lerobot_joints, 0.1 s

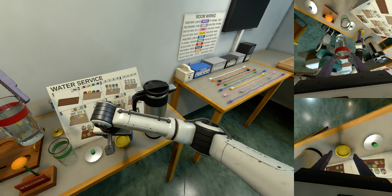R joints 59 3 -69 85 35 -101 -98, 514 15 55, 35 -8 -93, 24 97 0, 87. L joints 104 48 -82 67 134 -115 93, 443 248 353, -36 -52 -78, 82 -57 -1, 67. Torso joints 347. Base. Head -14 38. Camera 154 -21 549, 77 -19 -61, -24 -97 0
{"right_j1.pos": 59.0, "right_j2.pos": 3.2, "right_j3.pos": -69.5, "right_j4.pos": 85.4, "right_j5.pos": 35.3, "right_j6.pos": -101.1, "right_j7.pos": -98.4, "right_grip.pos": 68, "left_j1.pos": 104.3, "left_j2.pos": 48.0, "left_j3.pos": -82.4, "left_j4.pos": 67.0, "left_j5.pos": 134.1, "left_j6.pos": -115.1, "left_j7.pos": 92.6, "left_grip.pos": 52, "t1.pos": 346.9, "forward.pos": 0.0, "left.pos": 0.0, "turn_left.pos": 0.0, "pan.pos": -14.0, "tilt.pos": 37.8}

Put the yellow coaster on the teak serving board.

{"right_j1.pos": 59.0, "right_j2.pos": 3.2, "right_j3.pos": -69.5, "right_j4.pos": 85.4, "right_j5.pos": 35.4, "right_j6.pos": -101.1, "right_j7.pos": -98.4, "right_grip.pos": 68, "left_j1.pos": 104.4, "left_j2.pos": 48.0, "left_j3.pos": -82.4, "left_j4.pos": 66.9, "left_j5.pos": 134.2, "left_j6.pos": -115.2, "left_j7.pos": 92.6, "left_grip.pos": 44, "t1.pos": 347.1, "forward.pos": 0.0, "left.pos": 0.0, "turn_left.pos": 0.0, "pan.pos": -14.0, "tilt.pos": 37.8}
